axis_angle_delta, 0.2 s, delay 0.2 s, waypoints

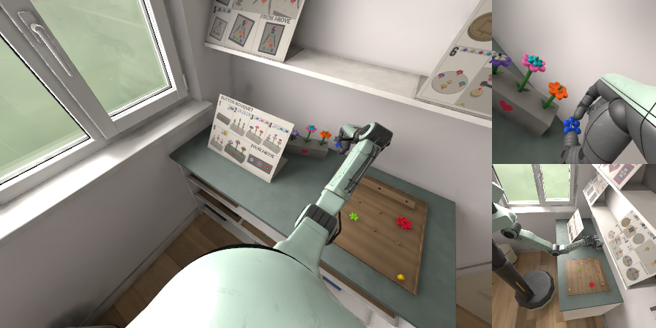R 709 -438 971, 19 -4 -98, 95 -25 19, 14, tips 23 33 129, 23 78 131, 8 54 75, -13 51 67. Base. Camera 107 -1 1559, 64 0 -77, 0 -100 0

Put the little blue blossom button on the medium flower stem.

position: 8.1 2.1 3.5; rotation: -0.09 0.95 0.29 0.8; gripper: 0.0; thumb: 0.0 0.4 -0.2; index: 0.1 -0.6 -0.3; middle: 0.0 -0.1 0.1; ring: 0.0 -0.1 0.1
base: 0.0 0.0 0.0
